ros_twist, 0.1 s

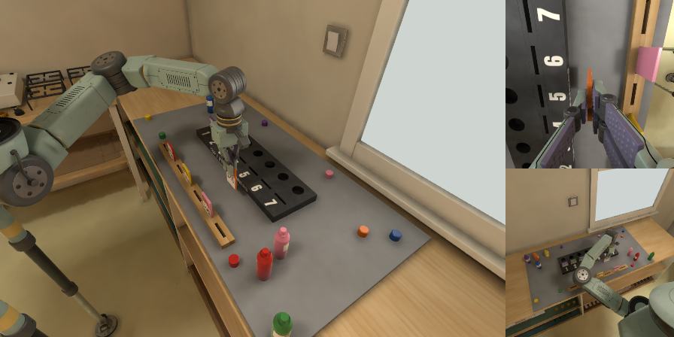R 700 -98 131, 0 0 -100, -100 0 0, 5. Base. Camera 431 -614 606, 43 64 -64, 84 -54 2

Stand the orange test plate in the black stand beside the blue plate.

twist: {linear: {x: 0.155, y: 0.175, z: 0.006}, angular: {x: 0.00, y: 0.00, z: 0.00}}
gripper: {position: 0.000}
cmd_vel: {linear: {x: 0.000, y: 0.000}, angular: {z: 0.00}}
